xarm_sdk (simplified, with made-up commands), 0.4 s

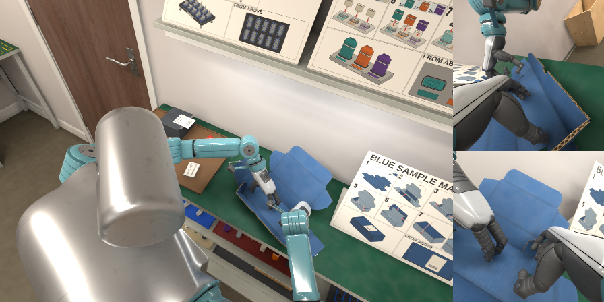R 530 -127 861, 4 30 -95, 99 -13 0, 30, tips 16 16 107, 16 78 107, 6 43 74. L 519 -8 846, 1 -1 -100, 0 100 -1, 82, tips 15 3 124, 21 -93 126, 3 -94 125. Base. Camera 17 -292 1741, 48 46 -75, 72 -69 3
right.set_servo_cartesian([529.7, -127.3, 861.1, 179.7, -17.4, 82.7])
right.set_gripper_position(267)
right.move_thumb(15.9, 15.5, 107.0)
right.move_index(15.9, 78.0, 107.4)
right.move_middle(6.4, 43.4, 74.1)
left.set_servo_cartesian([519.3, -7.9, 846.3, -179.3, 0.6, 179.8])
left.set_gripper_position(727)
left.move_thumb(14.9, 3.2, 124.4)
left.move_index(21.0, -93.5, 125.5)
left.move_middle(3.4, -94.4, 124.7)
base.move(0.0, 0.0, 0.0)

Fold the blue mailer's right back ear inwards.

right.set_servo_cartesian([526.4, -144.1, 861.9, 179.8, -17.3, 82.8])
right.move_thumb(15.9, 15.4, 107.0)
right.move_index(16.2, 78.4, 107.1)
right.move_middle(6.4, 43.3, 74.1)
left.set_servo_cartesian([517.3, -4.9, 832.4, -179.8, -0.2, 179.3])
left.set_gripper_position(589)
left.move_thumb(14.9, -2.5, 124.9)
left.move_index(21.0, -92.0, 125.5)
left.move_middle(4.5, -93.0, 125.5)
base.move(0.0, 0.1, 0.0)
